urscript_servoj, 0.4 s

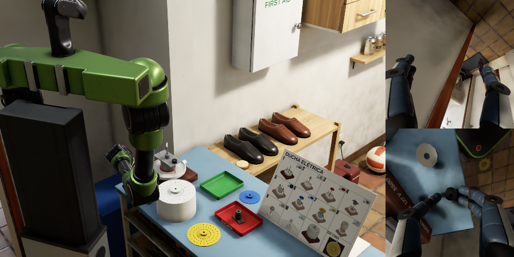R joints -44 10 78 -40 -86 -93, 454 45 882, -1 0 -100, -75 66 0, 32, tips 0 -25 145, 12 25 146, -12 24 146. L joints 41 36 77 -30 -114 -46, 532 686 1112, 33 34 -88, -94 6 -33, 126, tips 0 75 145, 12 -74 147, -12 -74 147. Torso joints 772. Base. Camera -994 -765 2129, 82 30 -49, 34 -94 -2
servoj([-0.7707, 0.1817, 1.3693, -0.6945, -1.5091, -1.6173]) # right
rq_move(190) # right
set_thumb([0.000, -0.025, 0.145]) # right
set_index([0.012, 0.025, 0.146]) # right
set_middle([-0.012, 0.024, 0.146]) # right
servoj([0.7142, 0.6367, 1.3363, -0.5239, -1.9876, -0.8027]) # left
rq_move(0) # left
set_thumb([0.000, 0.075, 0.145]) # left
set_index([0.012, -0.074, 0.147]) # left
set_middle([-0.012, -0.074, 0.147]) # left
set_torso([0.772])
set_base([0.000, 0.000, 0.0000])

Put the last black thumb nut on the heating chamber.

servoj([-0.7711, 0.1822, 1.3564, -0.6949, -1.4990, -1.6085]) # right
rq_move(197) # right
set_thumb([0.000, -0.022, 0.145]) # right
set_index([0.012, 0.021, 0.146]) # right
set_middle([-0.012, 0.021, 0.146]) # right
set_base([0.000, 0.000, -0.0001])
